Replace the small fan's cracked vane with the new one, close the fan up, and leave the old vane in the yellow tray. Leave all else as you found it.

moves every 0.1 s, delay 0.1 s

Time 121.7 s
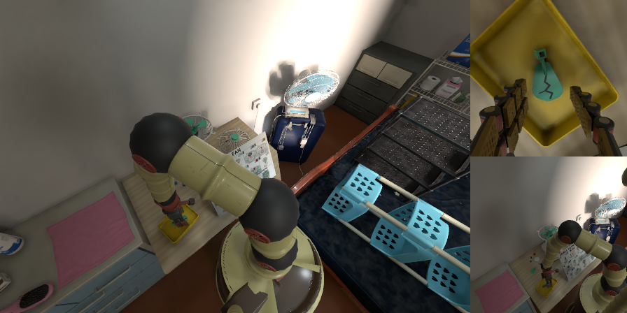C555 R435730319500600500472500596056e471563302

R468483531500478500500
R456490543500470499500
R451495548500466499500
R449498550500465500500
R451500548500465501500
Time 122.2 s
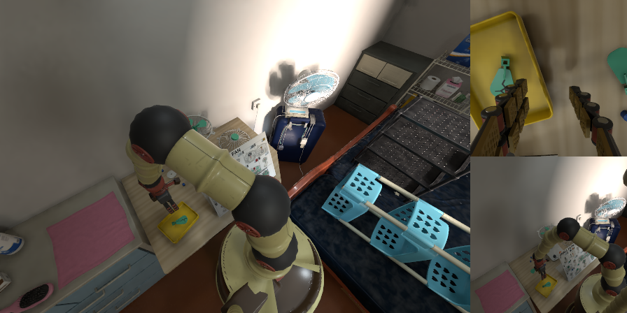C555 R418723335501600500436501577054e468565308

R457504543501468501500
R465509535501474501500
R479513521501483501500
R491514509501491502500
R499509501
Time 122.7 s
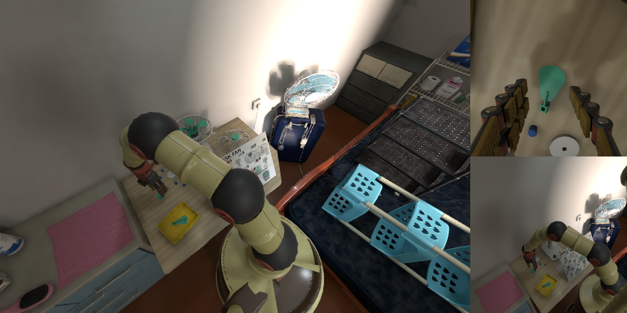C555 R398727354501600499407502537054e458578318

hold
hold
R502498500500500500500
R501499500
hold
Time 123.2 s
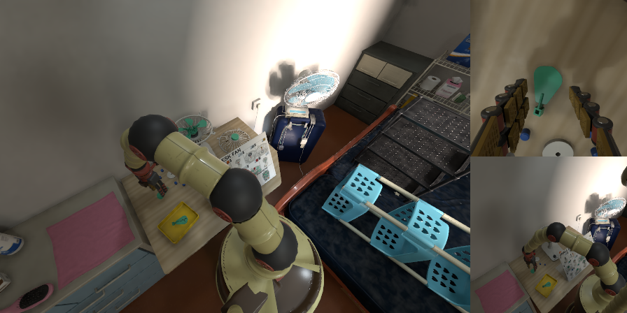C555 R398730355500600500406500534054e457580319

hold
hold
R502497499
Re495499502
hold
hold
